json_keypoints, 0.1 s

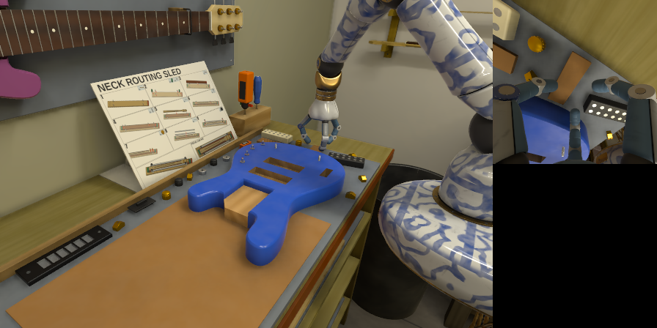R 480 -170 48, 0 -1 -100, -100 -6 0, 57, tips 0 -37 138, 31 18 138, -32 19 138. Base. Camera 135 755 459, 50 -74 -45, -82 -57 3
{"arm": {"points": [480.5, -169.1, 168.1, 518.6, -167.8, 48.0, 441.7, -172.3, 48.2], "thumb": [0.0, -36.6, 138.3], "index": [31.3, 18.5, 137.6], "middle": [-31.5, 18.6, 138.1]}, "base": [0.0, 0.0, 0.000]}

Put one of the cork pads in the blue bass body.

{"arm": {"points": [484.4, -167.9, 164.8, 522.6, -166.7, 44.7, 445.6, -171.1, 45.0], "thumb": [0.0, -36.7, 137.6], "index": [31.3, 18.6, 137.5], "middle": [-32.1, 18.4, 137.4]}, "base": [0.0, -0.2, -0.001]}
